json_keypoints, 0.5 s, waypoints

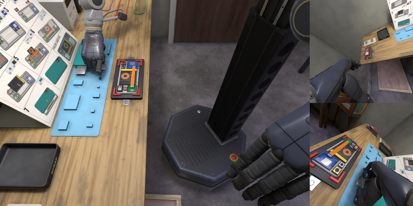R 461 -223 857, 3 -2 -100, 45 89 0, 24, tips 16 20 106, 17 74 107, 7 44 74, -10 40 66, -22 39 60. L 334 358 1117, 0 0 -100, -100 0 0, 96, tips 15 12 123, 21 -106 124, 4 -106 125, -13 -107 122, -28 -104 102. Base. Camera 536 389 1420, -26 -53 -81, -89 45 -1
{"right": {"points": [457.2, -221.3, 976.7, 451.4, -243.0, 856.8, 471.1, -203.9, 856.8], "thumb": [16.5, 19.9, 106.1], "index": [16.6, 73.5, 107.4], "middle": [6.7, 43.7, 73.8], "ring": [-10.1, 40.3, 65.6], "little": [-21.6, 38.9, 59.5]}, "left": {"points": [334.6, 358.2, 1236.7, 276.2, 357.9, 1116.9, 392.2, 358.0, 1116.6], "thumb": [15.0, 12.0, 123.1], "index": [21.1, -105.7, 124.2], "middle": [4.0, -106.2, 125.3], "ring": [-12.5, -106.9, 121.5], "little": [-28.2, -104.4, 102.2]}, "base": [0.0, 0.0, 0.000]}

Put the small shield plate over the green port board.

{"right": {"points": [457.7, -222.2, 976.9, 453.1, -240.0, 856.9, 469.5, -206.9, 857.0], "thumb": [17.1, 21.9, 106.3], "index": [17.3, 67.7, 107.4], "middle": [6.7, 43.7, 73.9], "ring": [-10.2, 40.3, 65.8], "little": [-21.0, 38.7, 58.6]}, "left": {"points": [334.7, 358.1, 1236.6, 276.4, 357.9, 1116.8, 392.4, 358.1, 1116.5]}, "base": [0.1, 0.1, 0.001]}
